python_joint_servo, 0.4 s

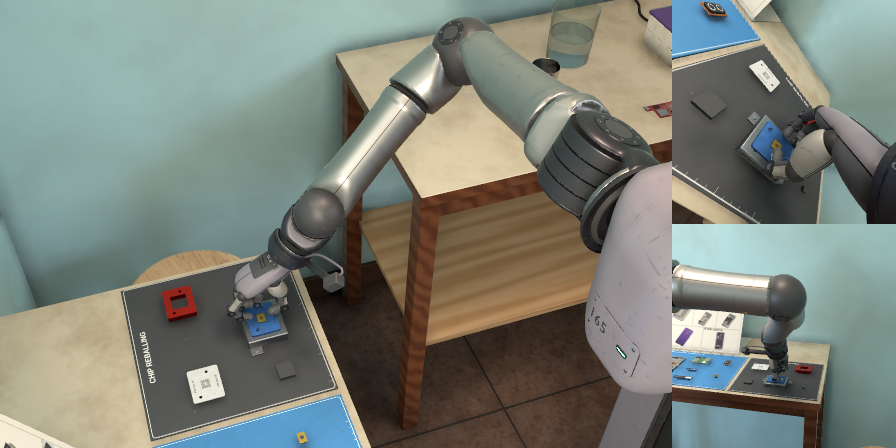R joints 113 89 31 109 -138 -27 53, 426 -365 23, 0 -1 -100, 100 -5 0, 12, tips 14 22 90, 14 57 91, 5 36 62, -8 34 55. Torso joints 791. Base. Camera 577 440 1009, -23 -68 -70, -95 32 -1
arm.servo_j([1.980, 1.560, 0.546, 1.896, -2.407, -0.474, 0.927])
arm.gripper.move(0.012)
arm.move_thumb(0.014, 0.022, 0.090)
arm.move_index(0.014, 0.057, 0.091)
arm.move_middle(0.005, 0.036, 0.062)
arm.move_ring(-0.008, 0.034, 0.055)
torso.move(0.791)
base.move(0.000, 0.000, 0.000)

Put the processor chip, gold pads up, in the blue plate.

arm.servo_j([1.970, 1.552, 0.535, 1.875, -2.388, -0.430, 0.884])
arm.gripper.move(0.003)
arm.move_thumb(0.014, 0.023, 0.090)
arm.move_index(0.015, 0.052, 0.091)
arm.move_middle(0.005, 0.037, 0.063)
arm.move_ring(-0.009, 0.034, 0.055)
